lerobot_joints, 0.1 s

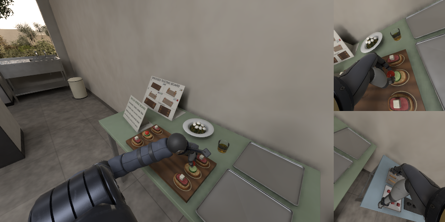R joints 100 65 -77 120 -106 86 -125, 501 -261 313, 0 0 -100, 100 0 0, 96, tips 15 -12 123, 21 106 124, 4 106 125, -13 107 122, -28 104 102. L joints 5 47 -6 128 29 -86 53, 469 315 88, 5 -14 -99, -94 -35 0, 10, tips 15 -29 124, 15 -64 126, 7 -45 64, -10 -42 57, -22 -41 52. Torso joints 733. Base. Camera 107 70 619, 54 67 -51, 78 -63 0
{"right_j1.pos": 99.7, "right_j2.pos": 65.1, "right_j3.pos": -76.8, "right_j4.pos": 120.5, "right_j5.pos": -105.6, "right_j6.pos": 85.7, "right_j7.pos": -125.3, "right_grip.pos": 100, "right_thumb_x.pos": 15.0, "right_thumb_y.pos": -12.1, "right_thumb_z.pos": 123.1, "right_index_x.pos": 21.1, "right_index_y.pos": 105.7, "right_index_z.pos": 124.2, "right_middle_x.pos": 4.0, "right_middle_y.pos": 106.3, "right_middle_z.pos": 125.3, "right_ring_x.pos": -12.5, "right_ring_y.pos": 106.7, "right_ring_z.pos": 121.6, "right_little_x.pos": -28.1, "right_little_y.pos": 104.4, "right_little_z.pos": 102.2, "left_j1.pos": 4.8, "left_j2.pos": 47.3, "left_j3.pos": -6.4, "left_j4.pos": 127.7, "left_j5.pos": 28.8, "left_j6.pos": -85.6, "left_j7.pos": 52.8, "left_grip.pos": 11, "left_thumb_x.pos": 14.6, "left_thumb_y.pos": -29.0, "left_thumb_z.pos": 124.5, "left_index_x.pos": 15.2, "left_index_y.pos": -63.7, "left_index_z.pos": 126.0, "left_middle_x.pos": 6.8, "left_middle_y.pos": -45.2, "left_middle_z.pos": 63.7, "left_ring_x.pos": -9.7, "left_ring_y.pos": -41.9, "left_ring_z.pos": 57.0, "left_little_x.pos": -21.6, "left_little_y.pos": -41.0, "left_little_z.pos": 51.8, "t1.pos": 733.4, "forward.pos": 0.0, "left.pos": 0.0, "turn_left.pos": 0.0}

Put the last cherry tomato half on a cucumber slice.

{"right_j1.pos": 99.7, "right_j2.pos": 65.1, "right_j3.pos": -76.8, "right_j4.pos": 120.5, "right_j5.pos": -105.6, "right_j6.pos": 85.7, "right_j7.pos": -125.3, "right_grip.pos": 100, "right_thumb_x.pos": 14.9, "right_thumb_y.pos": -12.0, "right_thumb_z.pos": 123.1, "right_index_x.pos": 21.1, "right_index_y.pos": 105.6, "right_index_z.pos": 124.3, "right_middle_x.pos": 3.9, "right_middle_y.pos": 106.3, "right_middle_z.pos": 125.3, "right_ring_x.pos": -12.6, "right_ring_y.pos": 106.7, "right_ring_z.pos": 121.6, "right_little_x.pos": -28.2, "right_little_y.pos": 104.3, "right_little_z.pos": 102.2, "left_j1.pos": 4.3, "left_j2.pos": 46.8, "left_j3.pos": -7.0, "left_j4.pos": 127.2, "left_j5.pos": 27.7, "left_j6.pos": -84.7, "left_j7.pos": 52.9, "left_grip.pos": 0, "left_thumb_x.pos": 15.5, "left_thumb_y.pos": -38.7, "left_thumb_z.pos": 122.3, "left_index_x.pos": 16.5, "left_index_y.pos": -54.0, "left_index_z.pos": 123.5, "left_middle_x.pos": 6.8, "left_middle_y.pos": -45.2, "left_middle_z.pos": 63.6, "left_ring_x.pos": -9.7, "left_ring_y.pos": -42.0, "left_ring_z.pos": 56.7, "left_little_x.pos": -21.2, "left_little_y.pos": -41.0, "left_little_z.pos": 51.8, "t1.pos": 733.4, "forward.pos": -0.1, "left.pos": 0.1, "turn_left.pos": 0.0}
